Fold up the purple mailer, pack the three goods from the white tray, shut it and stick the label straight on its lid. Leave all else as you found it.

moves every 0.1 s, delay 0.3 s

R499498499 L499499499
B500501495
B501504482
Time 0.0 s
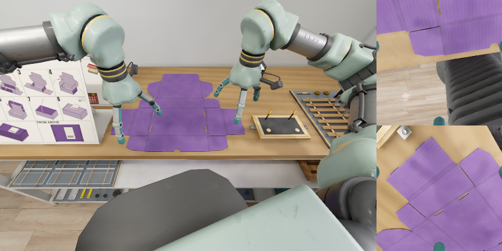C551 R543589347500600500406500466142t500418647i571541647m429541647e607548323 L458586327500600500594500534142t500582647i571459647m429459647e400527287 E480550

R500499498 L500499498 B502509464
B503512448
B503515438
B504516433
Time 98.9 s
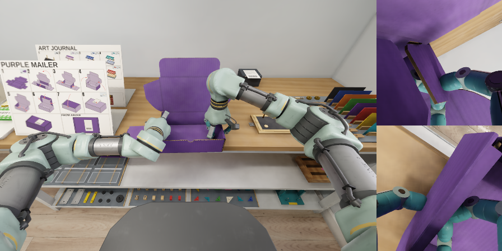C543 R529614357504600500400504497020t500477633i509512626m491512626e584567318 L473605369499541591400500500000t500509633i504495632m494495632e404581308 E500543

R505501500499500507500
R505501500499500510500
R505500499500501510500
R505500499500501510500m505490495e512517492
R504499499500500510500t500517491i491487493m509487493
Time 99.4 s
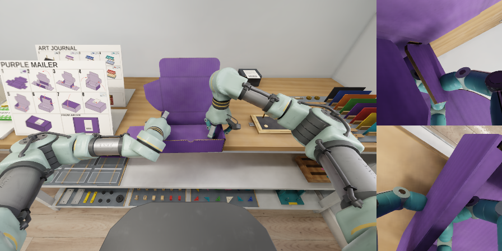C543 R529614357497600499400497497019t500477632i509512627m492512627e587569317 L473605369499541591400499500000t500509633i504495632m494495632e404581308 E500543

R503499500500500508500
R502499499500500503500
R500501499500500495500
R499502499500500487500
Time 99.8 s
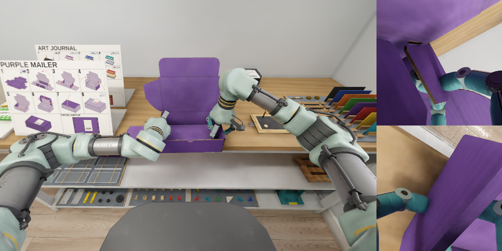C543 R530614357486599499401486497014t500481632i508510628m492510628e590573314 L473605369499541591400499500000t500509633i504495632m494495632e404581307 E500543

R499503499500500482500
R499503499501500482500i492493493m507492494
R499502499501500487500
R500502499
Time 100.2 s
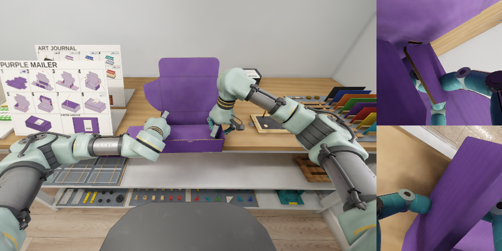C543 R530614357494600499400494498009t500482632i507507627m494507626e589571315 L473605369499541591400499500000t500509633i504495632m494495632e403581307 E500543

Rt500515491i490492493m509492494
hold
hold
Rt500514492i489492492m510492493
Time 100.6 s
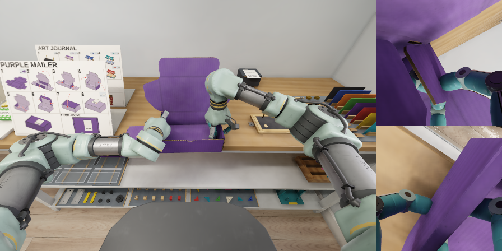C543 R531615358508600500400508498006t500484631i507505626m494506626e583566318 L473605369499540591400499499000t500509633i504495632m494495632e404581307 E500543

Rt500511494i492494494m508494494
R500499499499500504500t500504498i497498498m503498498
R501499499499500508500t500499500i501500500m499500500
R501498499499500508500t500498500i502501500m498501500
R501498499500500505500t500497499i503502500m497502500
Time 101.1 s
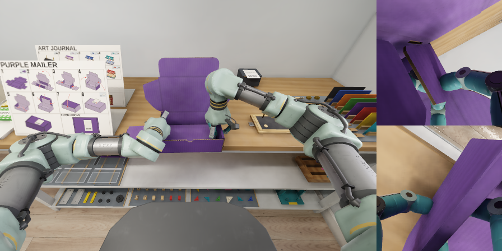C543 R531614358508600500400508498006t500484632i507506628m494506627e583566318 L473605369499540591400499500000t500509633i504495632m494495632e404581307 E500543

Rt500496500i504502500m496502500
R500497499t500488500i515507503m485507503
R500497499t500488502i516508504m483508504
R500494499i514507504m486507504
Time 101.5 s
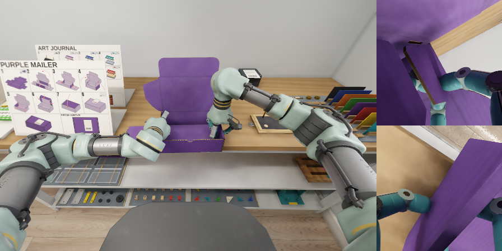C543 R531614357500600500400500498011t500481632i509507628m492507627e586568317 L473605369499541591400499500000t500509633i504495632m494495632e404581307 E500543

R500483499m492504502
R500468500
R500457500e497471504
R502457500t500500499i501500500m499500501
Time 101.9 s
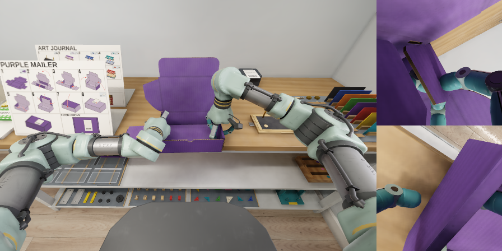C543 R531613357500600500400500498043t500469633i525515632m476515631e586567317 L473605369499541591400499499000t500509633i504495632m494495632e404581307 E500543

R508470500
R515487502
R515502502
R508510501
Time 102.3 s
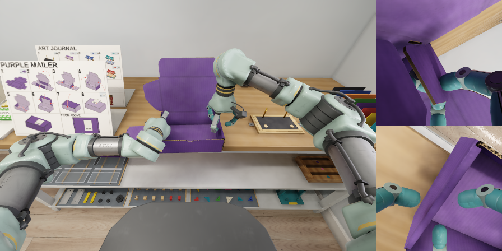C543 R531600358500600500400500498046t500468633i527516633m473516632e586558318 L473605369499540591400499499000t500509633i504495632m494495632e404581307 E500543

R502513500
R500513499
Ri500501501
Rm499501502
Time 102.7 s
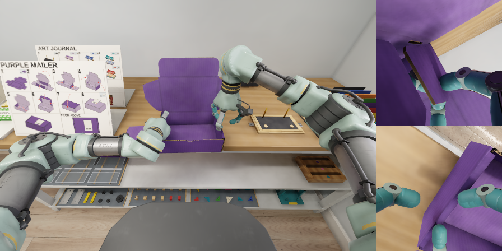C543 R535600359500600500400500498046t500468633i527515632m473515632e589557317 L473605369499541591400499499000t500509633i504495632m494495632e404581307 E500543

R501503499i500502503
R501495499i500502504m499502503
R501486499m499502504
R500480499
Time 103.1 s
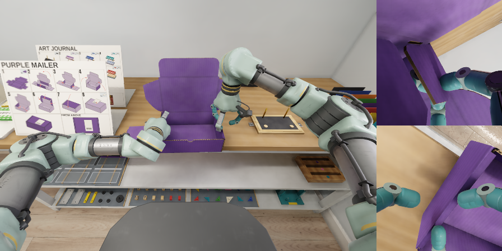C543 R535601359499600500400499498046t500468632i527515630m473515630e590558317 L473605369499541591400499499000t500509633i504495632m494495632e404581308 E500543

R500482499m501500500
Ri500499499m501499499
R500496499
hold
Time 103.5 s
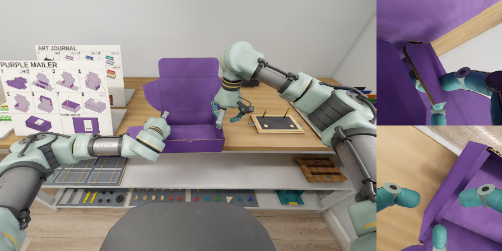C543 R535596358500600500400500498048t500468632i527517634m472517634e589554317 L473605369499541591400499500000t500509633i504495632m494495632e404581307 E500543

hold
R485499501500485500500t500498502i505503505m496502505e484507507 Lt500489492i487510488m513509489
R471498502500471500500t500494510i511506513m489506513e469512511 L500503500t500496497i495504496m505503496
R459498503500460500500t500483514i512507511m488507511e459514513 Lt500501500i501500500m499500500
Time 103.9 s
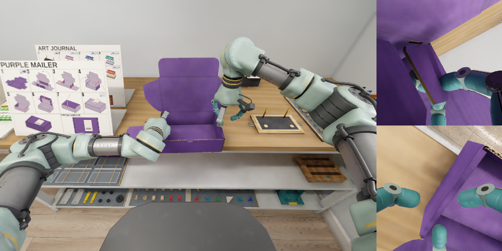C543 R535595358500600500400500498047t500468632i527516633m472516633e589552317 L473605369499541591400499499000t500509633i504495632m494495632e404581307 E500543

R457499504500459500500t500485510i511507507m489507507e460506511 L500502500t500502500i502499500m498499500
R458504504501459500500i506504503e458510510 Lt500504500i503498500m497498500
R461513503501462500500e462515507 L501501499t500504500i503498500m497498500
R472531501500473500500e472529503 Lt500512500i512494500m490495500
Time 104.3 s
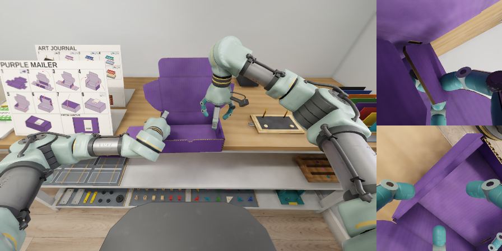C543 R525594359500600499407500464072t500457644i539522645m461522645e581555319 L473605369499541591400499500002t500510633i505494633m493494632e404581307 E500543

R486546500500485500500t500498500e485538499 L501497498t500518501i519491500m483492500
R496546499 L500481496501500500500t500516501i517492500m485492500
R500536499 L497464492498501499500t500509501
R501524499 L484455484490503494500i505498500m495498501
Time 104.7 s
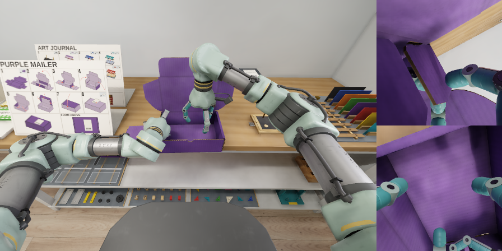C543 R513601361501600499430500429083t500451646i543525647m457525646e569559322 L473605369499540592400499499019t500519633i513490633m486491632e404581307 E500543

R501517498 L469459476480505490500
R500510498 L458466471472507486500t500500499
Rm499500501 L455474469468509484500
L457486471467510482500
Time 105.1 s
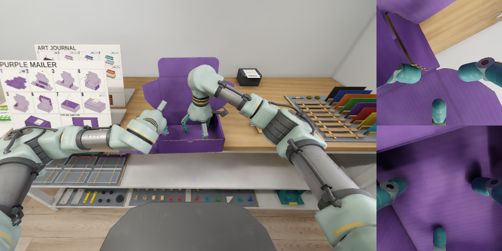C543 R512614360500600499432500427084t500449647i544525647m457525646e567571320 L469594365503546589400503501047t500532634i526484633m473484633e401575307 E500543

L461498475467511481500
L465509478468511480500
Ri500502501m498502501 L467517481469511479500
L468522482470511478500
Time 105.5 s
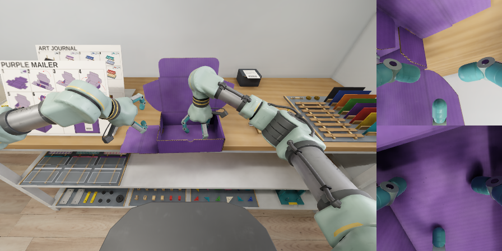C543 R512614361500600500432499427084t500449647i544524646m457524646e567572321 L455588354522573564403524506047t500532633i527484633m473485633e380560294 E500543

Ri499502501 L470524483471511478500
Rm497502502 L473528484474511479500
Ri499503501 L479533486478509482500
Rm497503502 L487537490485506489500
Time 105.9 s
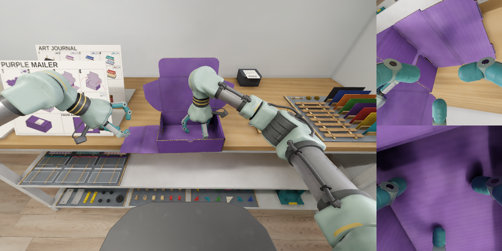C543 R512614361500600500432499427084t500449647i544524646m458524646e568572321 L442595346553582524415553504047t500532633i527484633m473485633e368562277 E500543

Rm496503501 L495538495492503495500
Ri498503501 L501537498
Rm495503501 L502535499
Ri498503502 L502524499
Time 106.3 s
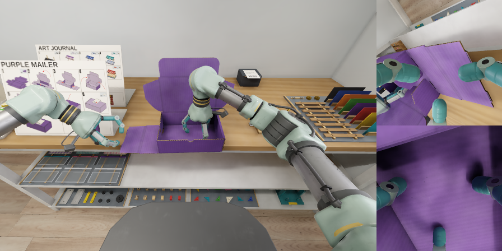C543 R512614361499600500432499427084t500449647i545525646m458525647e568572321 L436608341567574503426567498047t500532633i527484633m473485633e368568276 E500543

hold
Rm495503501
hold
Rm494503501
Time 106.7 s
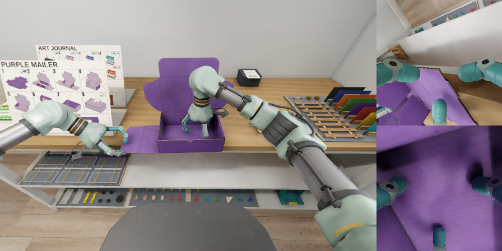C543 R512614361499600500432499427084t500449647i544525646m457525647e568572321 L437618341567574502426567498047t500532633i527484633m473485633e369572275 E500543

hold
hold
L501499500
Ri499503501 L502499501
Rm493504501
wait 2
Ri499503500 L514491500
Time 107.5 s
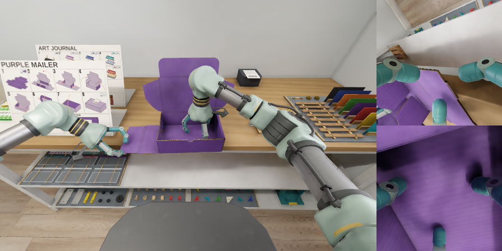C543 R512614361500600499432499427084t500449647i544525647m457525647e568572321 L437618341567574502426567498047t500532633i527484633m473485633e369572276 E500543

L526482501
L529469505
Rm492504501 L521461510
Ri499503501 L517457517
